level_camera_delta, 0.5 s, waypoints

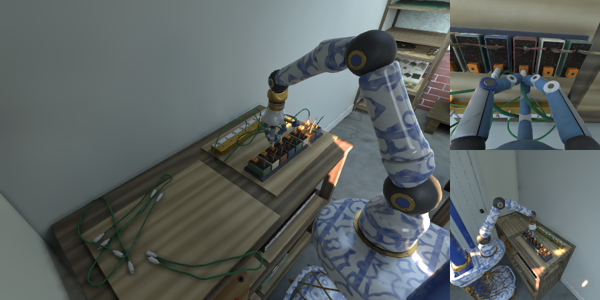R 174 590 793, 0 100 1, -96 0 -28, 0, tips 0 -13 145, 4 3 147, -4 3 147. Base. Camera 1537, -2 63 78, 100 3 0

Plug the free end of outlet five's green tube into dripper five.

R502518499499500499504t500509495i484490490m515491489
